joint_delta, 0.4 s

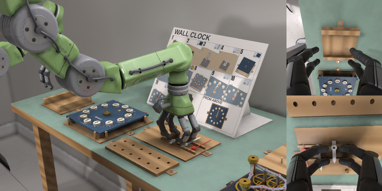R joints 5 7 20 65 141 116 46, 505 -236 6, -5 0 -100, 0 100 0, 22, tips 19 -19 130, 18 19 131, -18 19 130, -18 -19 130. L joints 17 4 2 108 116 152 -81, 426 305 94, 0 0 -100, 100 0 0, 80, tips 18 48 147, 18 -48 147, -18 -48 146, -18 48 146. Torso joints 823. Base. Camera -297 -1075 588, 59 73 -35, 76 -64 -6

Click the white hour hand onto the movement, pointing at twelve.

R500500499500502498501490t500505500i500495500m500496500r500505500 L500500500500500500500501t500500500i500500500m500500500r500500500 B500500500
